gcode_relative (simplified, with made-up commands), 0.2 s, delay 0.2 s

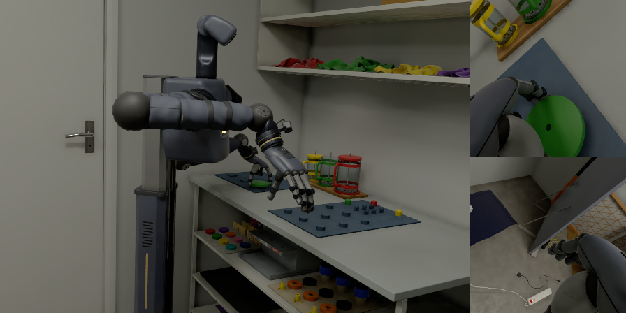R 399 -441 240, 0 0 -100, 87 -50 0, 96, tips 15 -12 123, 21 106 124, 4 106 125, -13 107 122, -28 104 102. L 168 584 28, 0 0 -100, -77 -64 0, 86, tips 15 3 124, 24 -97 125, 6 -98 125, -10 -40 62, -21 -39 56. Base. Camera 496 -1617 565, -20 96 -19, 98 21 5

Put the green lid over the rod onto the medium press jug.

T2 G91 G1 X1.0 Y-0.2 Z3.7 A0.0 B0.0 C0.0 S71.0
T2 M100 (ring) 0.1 -0.8 -1.3
T2 M100 (little) -0.3 -0.8 -1.0
